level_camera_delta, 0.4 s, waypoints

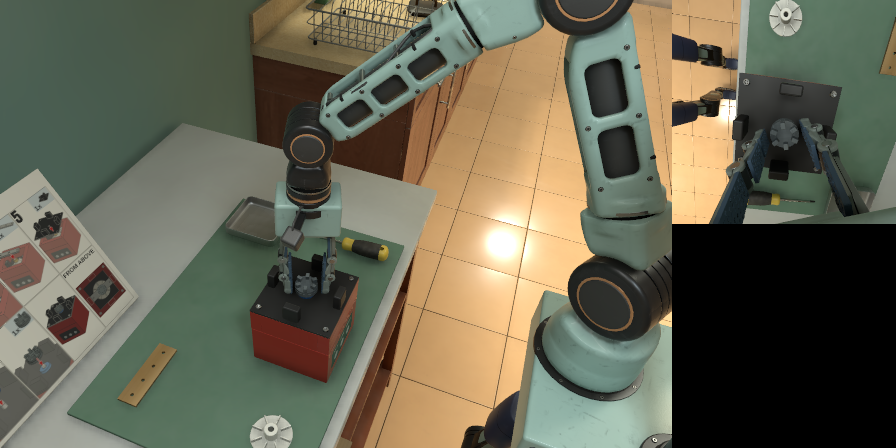R -16 680 618, 0 100 0, -100 0 -4, 47. Base. Camera 855, 3 67 74, 100 -5 0

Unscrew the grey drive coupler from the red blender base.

R500500500500599500460 B501500500
